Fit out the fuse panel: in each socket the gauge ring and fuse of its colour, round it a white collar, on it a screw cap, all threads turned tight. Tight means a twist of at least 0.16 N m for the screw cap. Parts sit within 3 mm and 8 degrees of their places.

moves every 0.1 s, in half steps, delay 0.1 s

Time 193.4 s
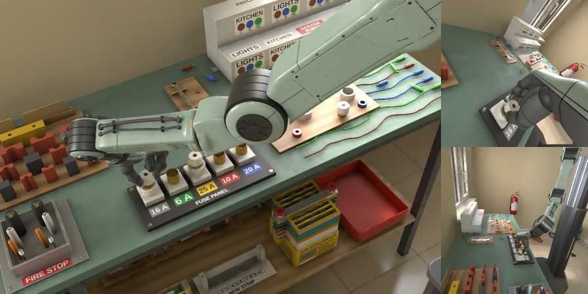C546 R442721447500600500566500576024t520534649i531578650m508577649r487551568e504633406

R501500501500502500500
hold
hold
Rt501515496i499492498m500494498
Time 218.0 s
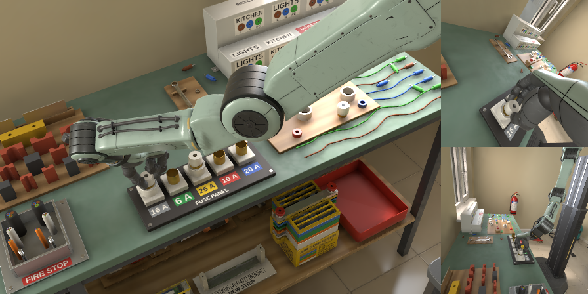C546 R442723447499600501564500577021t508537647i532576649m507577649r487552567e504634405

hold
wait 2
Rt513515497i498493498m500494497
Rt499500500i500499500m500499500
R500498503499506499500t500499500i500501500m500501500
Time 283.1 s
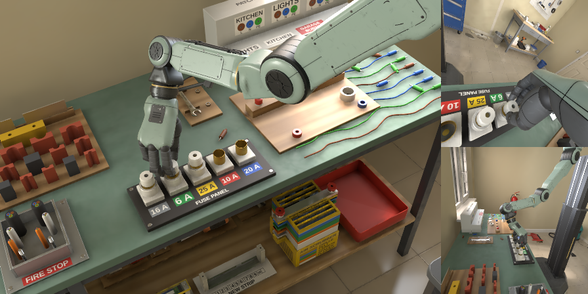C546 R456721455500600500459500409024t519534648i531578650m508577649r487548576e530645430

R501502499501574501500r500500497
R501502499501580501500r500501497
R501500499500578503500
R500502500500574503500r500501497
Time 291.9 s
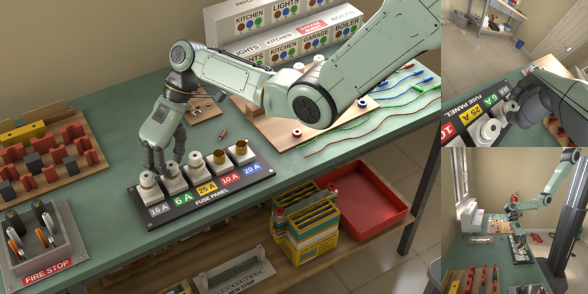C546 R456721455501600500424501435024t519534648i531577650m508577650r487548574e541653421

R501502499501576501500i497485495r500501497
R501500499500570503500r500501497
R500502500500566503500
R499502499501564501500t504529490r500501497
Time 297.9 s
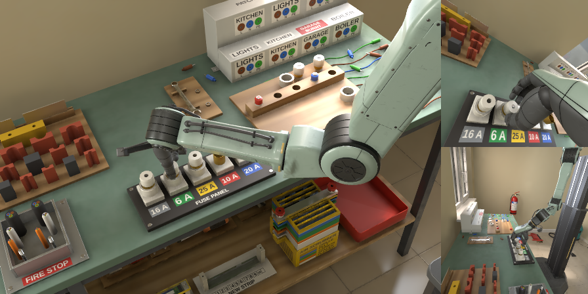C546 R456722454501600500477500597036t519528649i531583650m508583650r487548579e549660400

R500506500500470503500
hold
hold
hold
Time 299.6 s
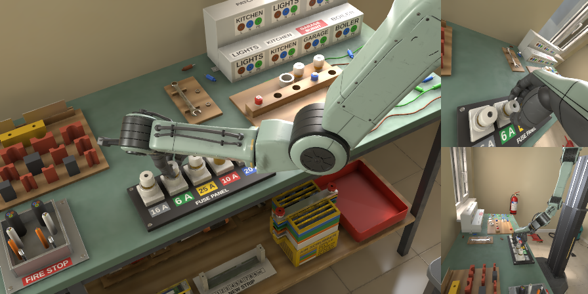C546 R456723454500600500535500594021t509537647i532576649m508578650r487549572e532653403

Rt520528491i496487496r500501497
hold
Rt521529490r500501497
hold
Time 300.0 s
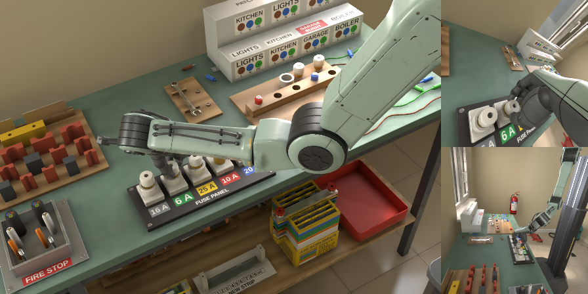C546 R456723454500600500535500594022t510536647i532576650m508578650r487550569e532653403

Rt522529490i496486495r500502498
hold
Rt514518495i497491497m499491496
Rt502503500i500498500m500498500r500499501
R500498500t499500500i500501500m500501500
R500498500500504500500t500499500
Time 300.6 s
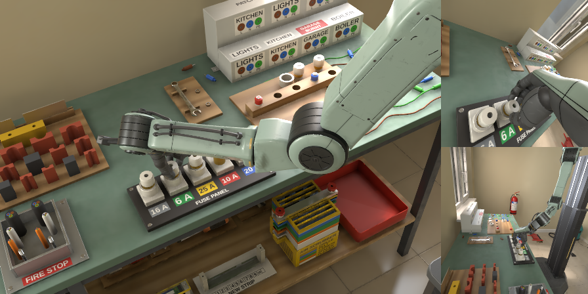C546 R456723454500600500535500594024t509534648i532577650m508579650r487551568e532653403

R500496500500504500500i500501500m500501500
R500490500t502499500i500501500m500501500
R503476503500500500500t502497500i500504500m500504500
R513452507500496500500t506494500i499505500m500505500r500498505
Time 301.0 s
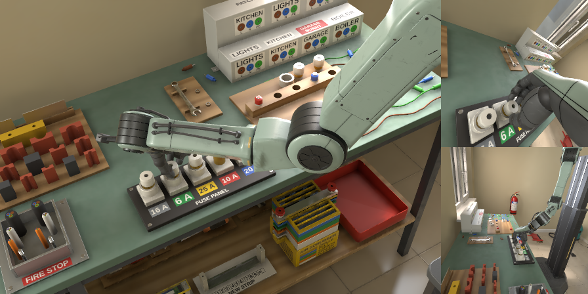C546 R456720454500600500536500593028t510533648i532580650m508581650r487551568e532654403

R529438513500490500500t507496501i499504500m500503500r500498507
R550440522500484500500t506498501i499501500r500498507
R573454533500480500500t504500501m500499500r500500506
R595474542500472500500r500500504
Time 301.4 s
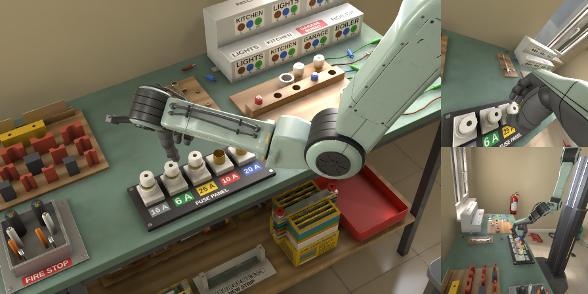C546 R466707459500600500525500597036t518528649i531583650m508584650r487548577e545658402

R609490550499466499500r500500503
R616498554500466500500
R615502553503466500500t501500500
R606502547501468499500
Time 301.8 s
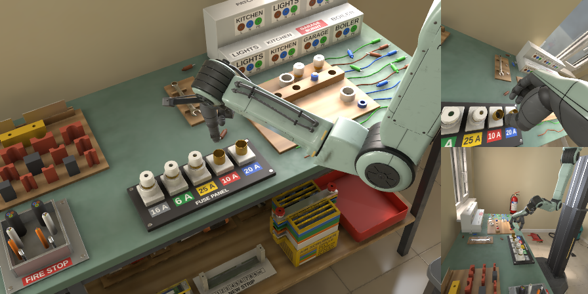C546 R491706471500600499499501600035t519529649i531583650m508583650r487548579e568663397

R596500543501472499500
R588500541503474500500
R583502537503476500500
R580502537501476499500
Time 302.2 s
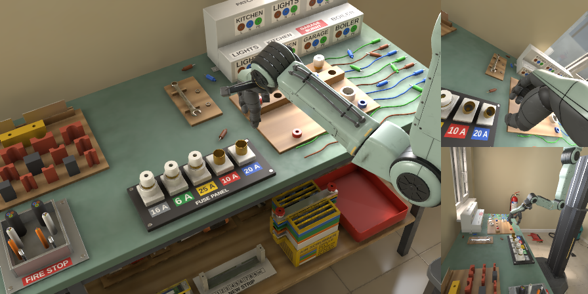C546 R510706481500600500479500598035t519529649i531583650m508583650r487548579e578663389

R580504537500476500500
R578508537500478500500
R575518534501478499500
R568536530501480499500
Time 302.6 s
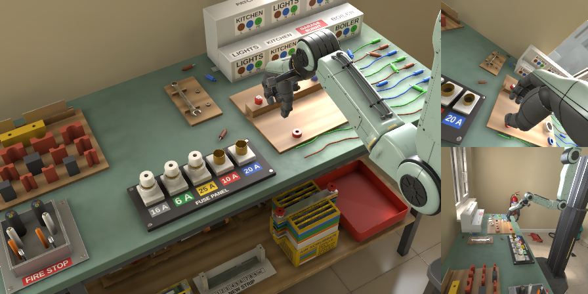C546 R528708489499600499461500592035t519529649i531583650m508583650r487548579e578663386

R557552526501484499500
R536556517501488499500
R519550509
R507532501501498499500
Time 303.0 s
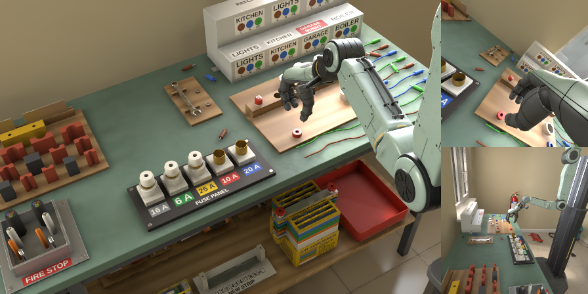C546 R536720494500600499453500588035t519529649i531583650m508583650r487548579e577663386

R501514499
R500506500
R500502500
hold
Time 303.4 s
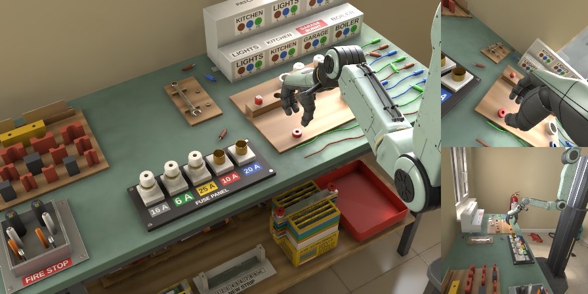C546 R537722494500600500453500588035t519529649i531583650m508583650r487548579e577663386

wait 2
R500506500t500502500i500498500m500498500
R500516500t500505499i499498500
R500530500t500502500i500499500m500499500
R500542500
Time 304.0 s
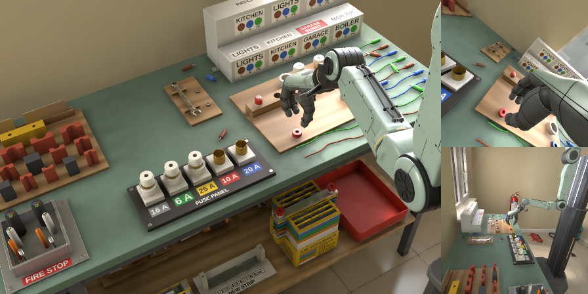C546 R537724494500600500453500588031t519532649i531581650m508582650r487548579e577663386

R500546500
R500544500
R500532500
R500520500
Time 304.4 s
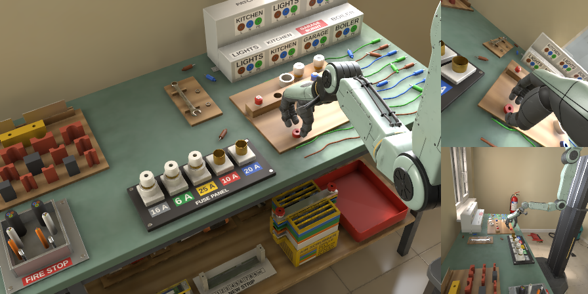C546 R537734494500600500453500588031t519531649i531581650m508582650r487548579e576663387

R500510500
hold
hold
Rt500502500i500498500m500498500
Rt500505500i500495500m500495500
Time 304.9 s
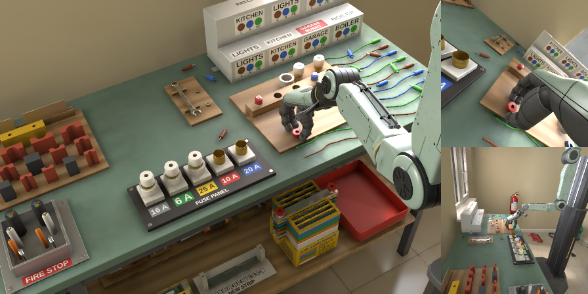C546 R537736494500600500453500588031t519531649i531581650m508581650r487548579e576663387

Rt500505500m500495500
Rt500505500i500495500m500495500
Rt500505500i500495500m500495500
Rt500505500i500495500m500495500
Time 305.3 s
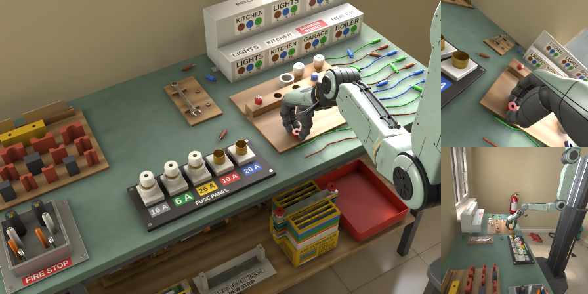C546 R537736494500600500453500588020t519536649i531575650m508575650r487548579e576663387

Rt500502499i499499499m500499499
Rt500506498i499498499m500498499r500500499
Rt501510497i499497499m500497498r500500497
Rt501512497i499495499m500496498r500500496
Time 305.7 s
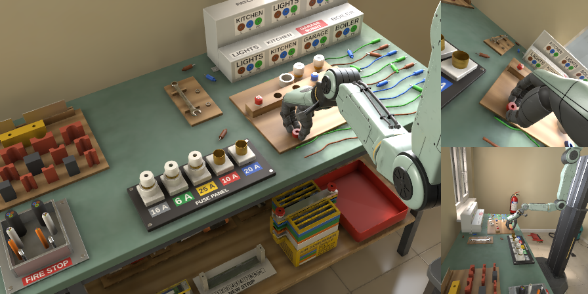C546 R537736494500600500453500588018t520537649i531575650m508575650r487548578e576663387

R500498500t501510497m500495498r500500496
R500490500t501510497r500500497
R500478500r500500497
R500462500r500500497
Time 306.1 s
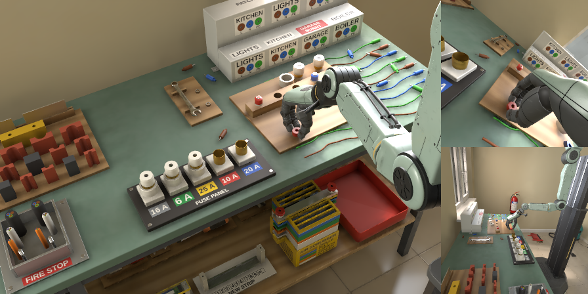C546 R537734494500600500453500588017t520538648i531575650m508575650r487548574e576663387

R500450500i499494498r500501497
R500456500r500501497
R500472500
R500488500t500510498r500501498
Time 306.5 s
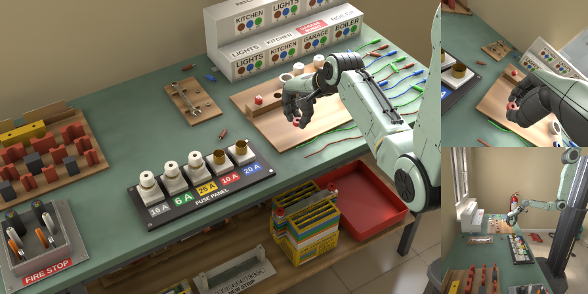C546 R537725494500600500453500588017t520538648i531574650m508574650r487549570e577663386

R500496500
hold
Rr500502499
hold
R496494499
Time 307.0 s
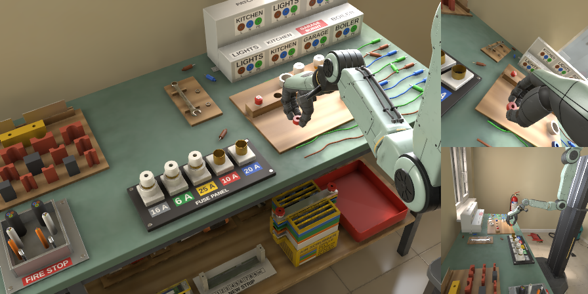C546 R537724494500600500453500588017t519538649i530574650m508574650r487551568e577663386

R489482495
R471460487
R450440478
R427434467
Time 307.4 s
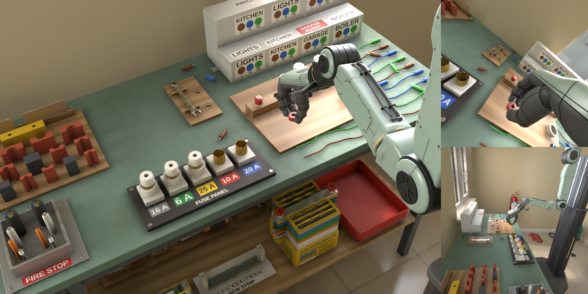C546 R530716491500600500453500588017t519538649i530574650m508574650r487552568e578663385

R408438458500502500500
R398458454
R395480454
R392496454
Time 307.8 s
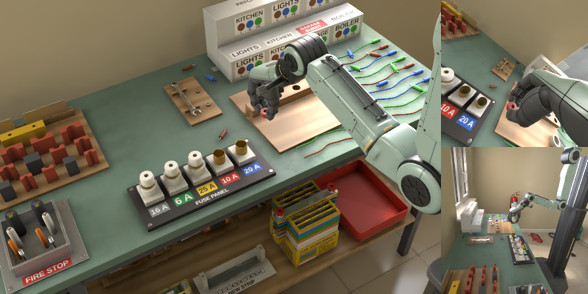C546 R509706480501600501454500589017t519538649i530574650m508574650r487552568e578663388

R391508453
R405526458499500501500
R425546466
R450556478
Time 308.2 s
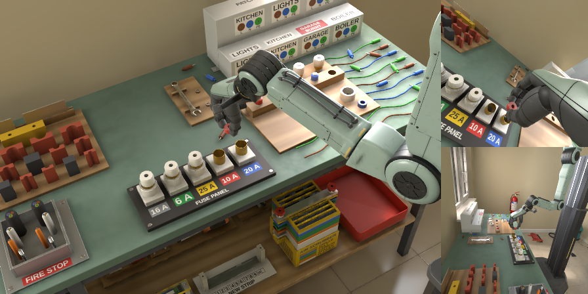C546 R488712471501600501454500589017t519538649i530574650m508574650r487552568e574664393

R473556488
R489544495
R497524497
R500510500
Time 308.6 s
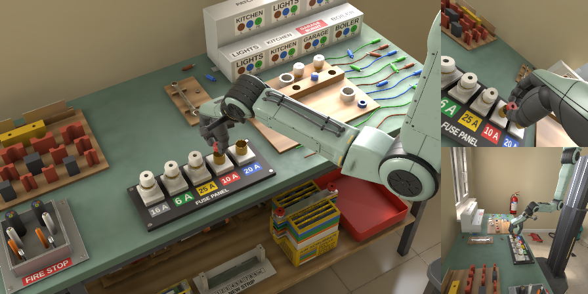C546 R484721469500600500454500589017t519538649i530574650m508574650r487552568e572663394

hold
hold
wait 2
R501502499
R501506499
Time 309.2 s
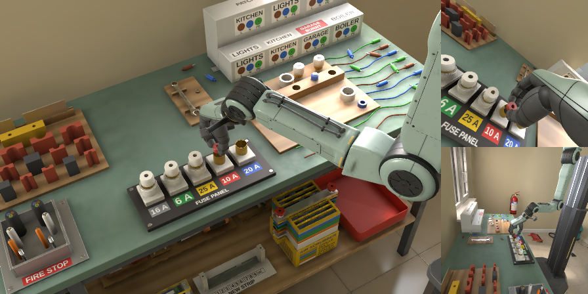C546 R485722469500600500454500589017t519538649i530574650m508574650r487552568e573663394

R501512501
R501516501
R500512500i500496499
R500508500
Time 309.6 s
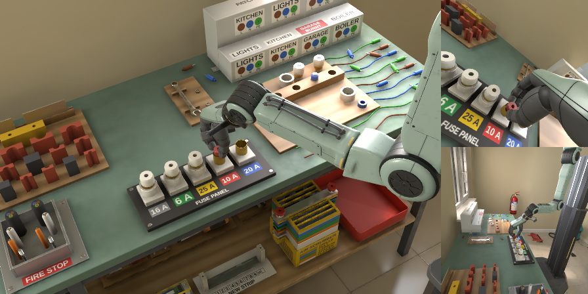C546 R485725469500600500454500589017t519538649i531574650m508574650r487552568e573664394

hold
hold
R500502500
hold
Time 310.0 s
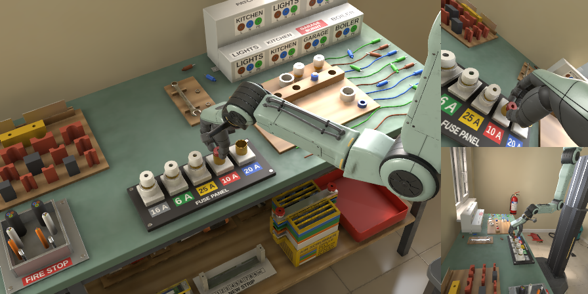C546 R485725469500600500454500589017t519538649i531574650m508574649r487552568e572663394

hold
R500502500500502500500t500505498i500498499m500498499
Rt500501500i500499500m500499500
Rt500499500i500501500m500501500
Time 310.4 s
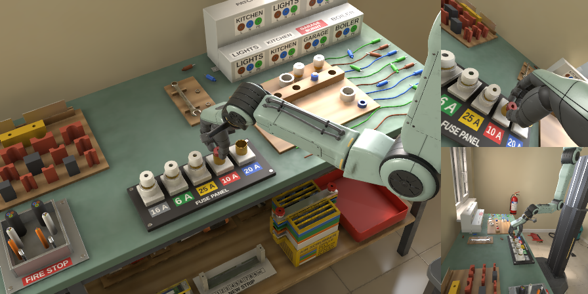C546 R485725469500600500455500589018t519537649i531574650m508574649r487552568e572663394

R500500500
Rt500500499i500502500m500502500
Rt500499500i500502500m500502500
R500494500t500495500i500505500m500506500r500500501
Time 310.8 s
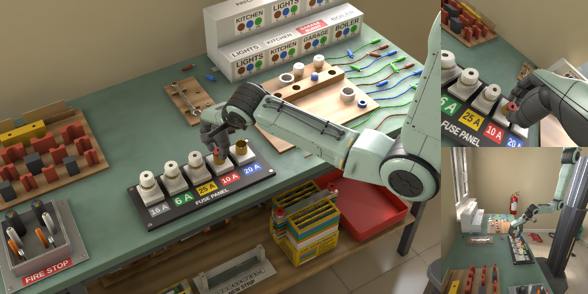C546 R485725469500600500455500589022t519535649i531576650m508576649r487552568e572664394

R501484501r500498505
R505464510t500497500m500503501r500497508
R512444519i499501500r500497508
R521432539r500499506
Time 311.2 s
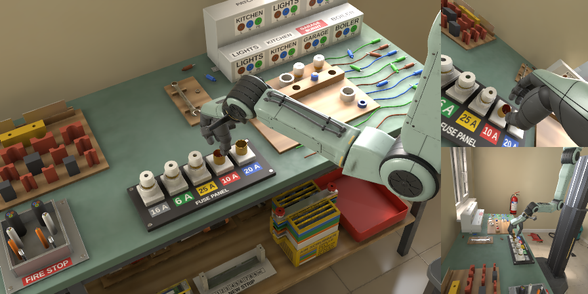C546 R486717471500600500455500589030t519531649i531580650m508581650r487549576e572663394

R533434558500498500500
R545452581r500500502
R554472597
R560488606499498499500
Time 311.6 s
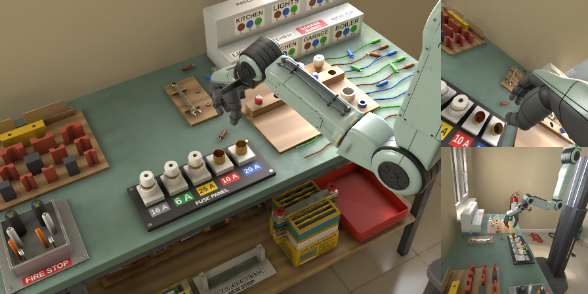C546 R495707488500600500454500589030t519531649i530581650m508581650r487548579e569663399

R560498608
R559508604
R554516594503500500500
R545532578
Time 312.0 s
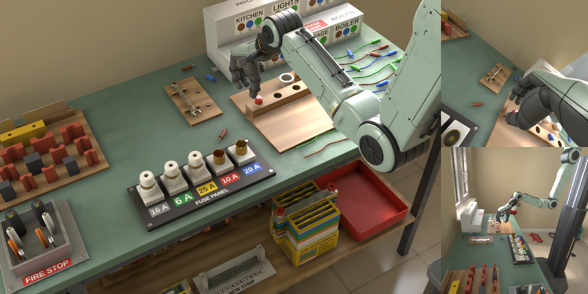C546 R507708511500600499452501588030t519531649i530581650m508581650r487548579e565661411

R533550558
R520558535501500499500
R509552517
R503536506
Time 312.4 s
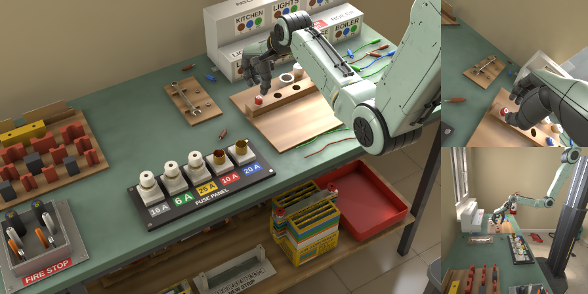C546 R513719520500600499452501588030t519531649i530581650m508581650r487548579e565660417

R500518500
hold
hold
hold
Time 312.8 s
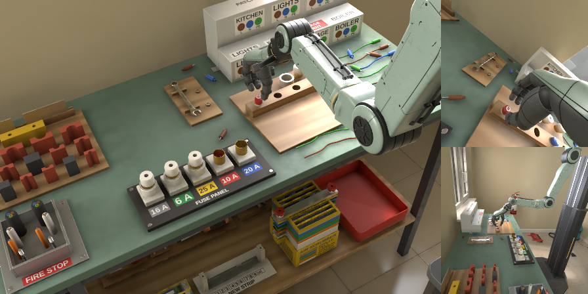C546 R513722520500600500452500588030t519531649i530581650m508581650r487548579e565660417

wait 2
R499508499t500502500m500499500
R499516499t501506499i500498500m500497499r500500499
R499526499t500502500i500499500m500499500r500500501
R499530501r500500501
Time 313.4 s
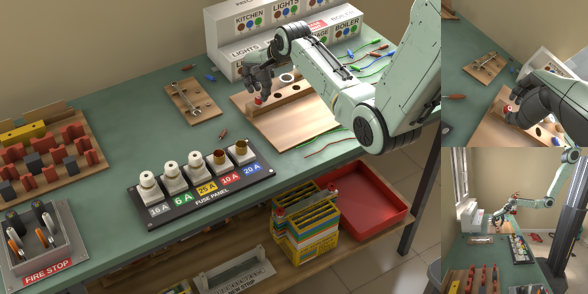C546 R512724520500600500452500588025t520535648i530580650m508579650r487548579e564660417

R500528500500498500500
R500518500t500499500
R500508500
hold
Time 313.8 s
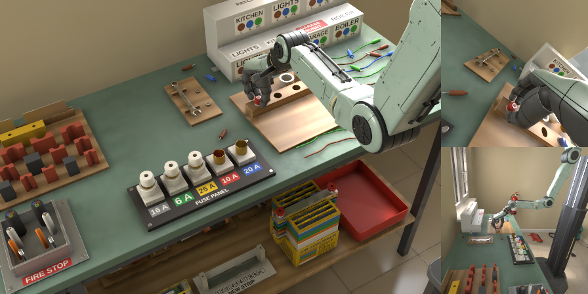C546 R512729520500600500452500588027t520533649i530579650m508579650r487548580e564660418

hold
Rt500504500i500497500m500496500
Rt500505500i500495500m500495500
Rt500505500m500494500
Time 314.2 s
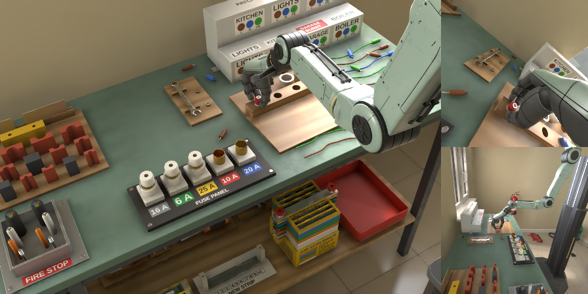C546 R512729520500600500452500588021t520536649i530577650m508576650r487548580e564660418

Rt500505500i500495500m500494500
Rt500504500i500495500m500494500
Rt500499500i500495500m500500499
Rt500503499i500499500m500497499
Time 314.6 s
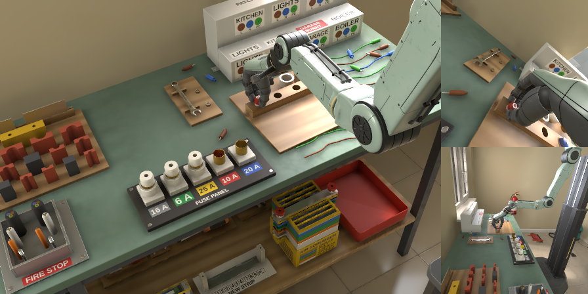C546 R512729520500600500452500588016t520537649i531572650m509572651r487548580e564660418

Rt500508498i500499499m499496498r500500498
Rt501511497i500499499m499495498r500500496
Ri499497499
R500496500r500500496
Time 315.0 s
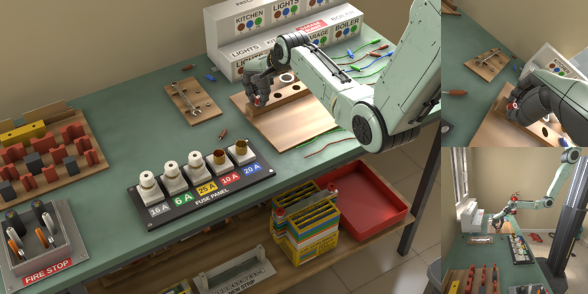C546 R512729520500600500452500588014t520540649i531572650m508572650r487548577e564660418

R500488500t500508498m500495498r500500497
R500474500r500500497
R500460500t499508498r500500497
R500458500
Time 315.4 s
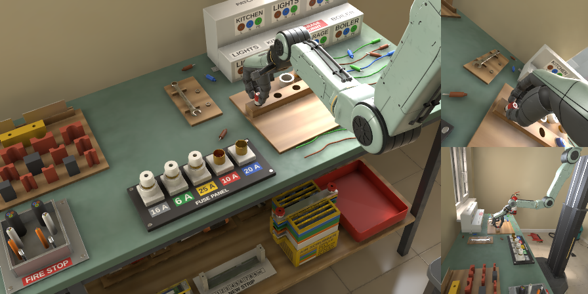C546 R512724520500600500452500588014t520539649i530572650m508572650r487548573e565660417

R500468500i500496499r500501497
R500482500r500501497
hold
Rr500501498
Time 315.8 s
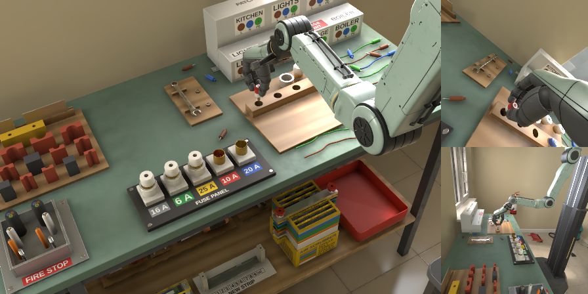C546 R512719520500600500452500588013t520539649i531572650m508572650r487549569e565660417

Rt500509498m500494498r500502499
R500498500
R500496500
R499490499r499501499
R494476492t500510497i499496498
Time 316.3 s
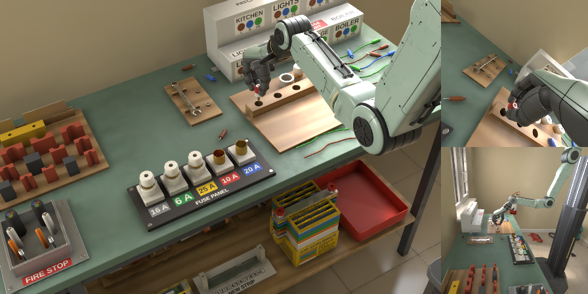C546 R512719520500600500452500588013t520539649i531572650m508572650r487551568e565660417

R488456481
R479440464
R468432443499502501500t500510497i499495499
R456438424
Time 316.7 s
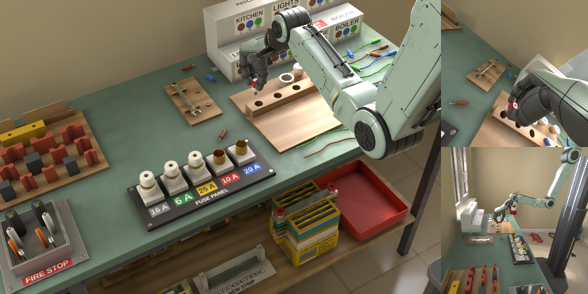C546 R509708514500600500452500588013t520540649i531572649m508572650r486552567e565661412

R447454407
R441474399499500499500
R440490394499502499500
R443502397
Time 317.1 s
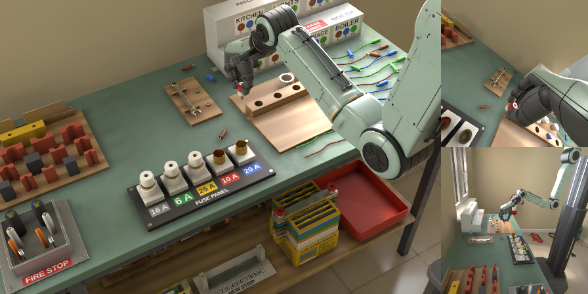C546 R498699494500600500453500588013t520540649i531572650m508572650r486552567e567663401

R444510404
R453522418
R465540437
R476552458
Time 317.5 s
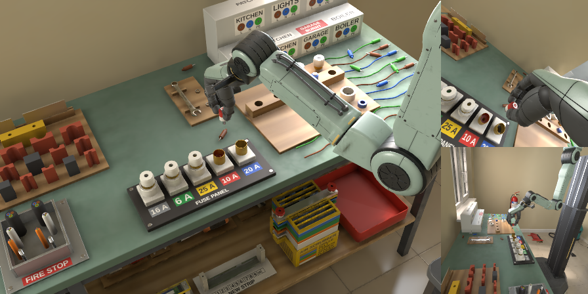C546 R487703474500600501454500589013t520540649i531572650m508572650r486552567e571663396

R485554475499500501500
R494542489
R498526496
R500510500
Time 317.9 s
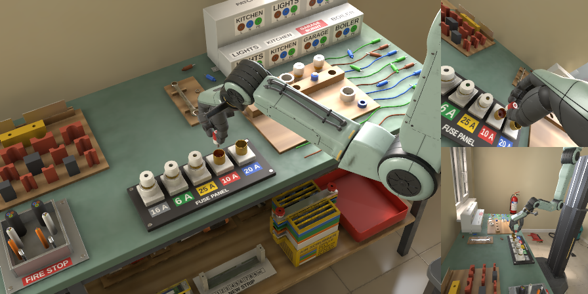C546 R484713469500600500454500589013t520540649i531572650m508572650r486552567e572663394

hold
R500500500
hold
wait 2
R500504500
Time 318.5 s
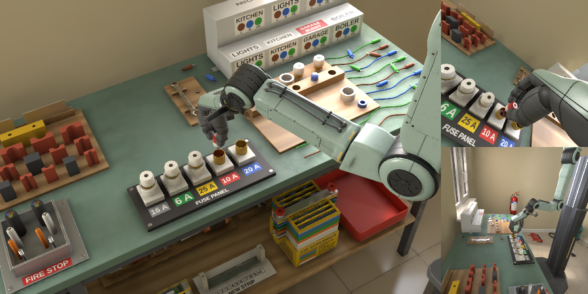C546 R484714469500600500454500589013t520540649i531572650m508572650r486552567e572663394

R501510501
R501516501
R503522500
R503526500
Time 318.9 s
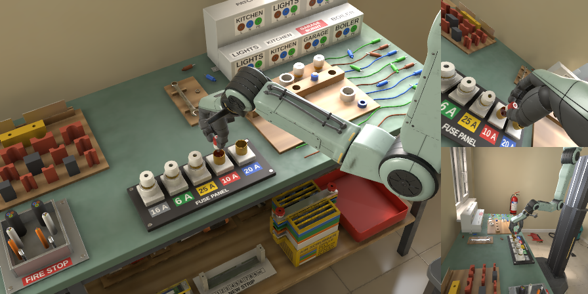C546 R485717469500600500454500589013t520540649i531572650m508572650r486552567e572663394

R501526501
R500526500
R500524500
R500520500
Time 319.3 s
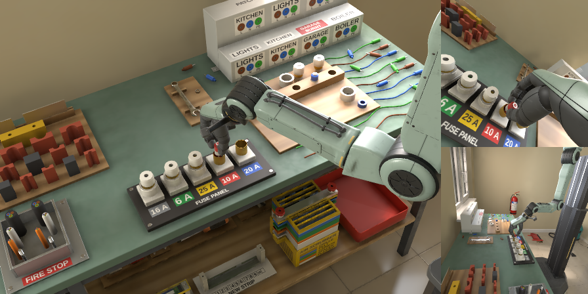C546 R485723469500600500454500589013t520540649i531572650m508572650r486552567e572664394

R500512500
hold
R500502500
hold
hold
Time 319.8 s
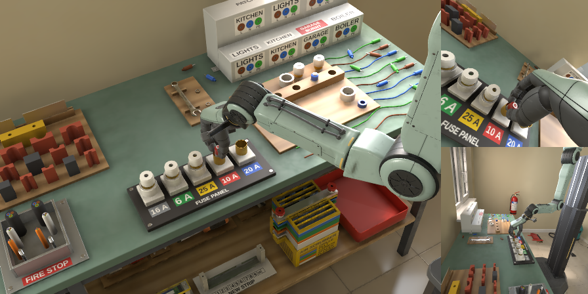C546 R485725469500600500454500589013t520539649i531571650m508572650r486552567e572663394

Rt499505499i499498499m500497499
R500502500500502500500t500501500i500501500m500500501
Rt500499500m500501500
Ri500501500
Rt500500499i500501500m500502500
